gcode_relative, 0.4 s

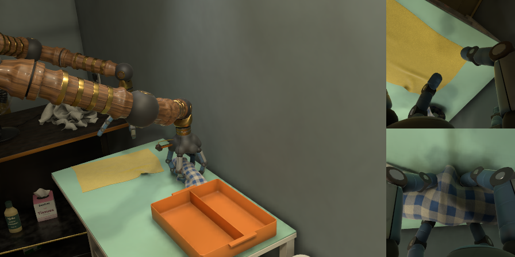R 758 -20 26, 0 0 -100, 77 63 -1, 62, tips 0 -43 178, 39 -4 176, -2 39 177, -42 5 177. L 680 334 109, 0 -1 -100, 29 96 -1, 53, tips 0 37 179, 146 0 157, 0 -36 179, -146 0 157. Base. Camera 31 -1411 900, 44 80 -40, 86 -51 -7

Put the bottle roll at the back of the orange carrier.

T1 G91 G1 X0.6 Y5.7 Z21.6 A0.0 B0.0 C0.0 S45.8
T1 M100 (index) -0.6 -0.8 1.3
T1 M100 (middle) 0.3 -1.0 1.9
T1 M100 (ring) 0.1 -0.1 0.8
T2 G91 G1 X0.0 Y0.0 Z0.0 A0.0 B0.0 C0.0 S53.4
